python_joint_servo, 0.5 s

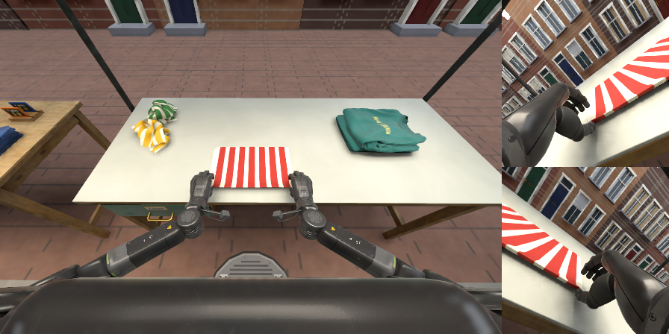R joints 4 40 -51 112 -47 -53 87, 421 -172 830, 59 0 -81, 81 0 59, 31, tips 15 24 124, 21 70 125, 4 70 125, -12 69 122, -27 72 110. L joints 6 40 -54 112 -47 -54 88, 423 169 830, 59 0 -81, -81 0 -59, 31, tips 15 -23 124, 21 -70 125, 4 -69 125, -13 -67 122, -28 -70 109. Torso joints 364. Base. Head 0 54. Camera 65 0 1447, 59 0 -81, 0 -100 0
right.servo_j([0.064, 0.692, -0.893, 1.962, -0.829, -0.931, 1.514])
right.gripper.move(0.031)
right.move_thumb(0.015, 0.024, 0.124)
right.move_index(0.021, 0.070, 0.125)
right.move_middle(0.004, 0.070, 0.125)
right.move_ring(-0.012, 0.069, 0.122)
right.move_little(-0.027, 0.072, 0.110)
left.servo_j([0.103, 0.707, -0.941, 1.957, -0.823, -0.948, 1.535])
left.gripper.move(0.031)
left.move_thumb(0.015, -0.023, 0.124)
left.move_index(0.021, -0.070, 0.125)
left.move_middle(0.004, -0.069, 0.125)
left.move_ring(-0.013, -0.067, 0.122)
left.move_little(-0.028, -0.070, 0.109)
torso.move(0.364)
base.move(0.000, 0.000, 0.000)
head.move(0.001, 0.942)

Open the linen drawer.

right.servo_j([0.056, 0.700, -0.891, 1.975, -0.829, -0.935, 1.512])
right.move_index(0.021, 0.070, 0.126)
right.move_ring(-0.013, 0.069, 0.122)
left.servo_j([0.096, 0.717, -0.938, 1.972, -0.821, -0.952, 1.534])
left.move_thumb(0.015, -0.024, 0.124)
left.move_index(0.021, -0.069, 0.125)
left.move_middle(0.004, -0.070, 0.125)
left.move_ring(-0.013, -0.070, 0.122)
left.move_little(-0.027, -0.072, 0.109)
head.move(-0.001, 0.941)
